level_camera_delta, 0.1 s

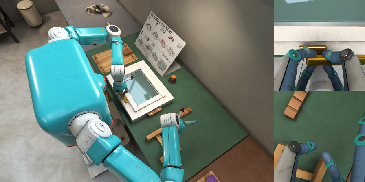R 244 848 290, 45 88 15, 28 2 -96, 16, tips 0 -14 123, 90 0 114, 0 15 123, -95 0 110. L -98 878 536, 0 100 -3, 97 -1 -24, 21, tips 0 16 122, 17 0 122, 0 -18 122, -19 0 122. Base. Camera 967, 0 85 53, 100 -1 0

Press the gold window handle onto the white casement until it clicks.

R500500500500500500499t500500500i504500496m500500500r500500500 L501501500500500500485t500473481i462499469m498539467r539499465
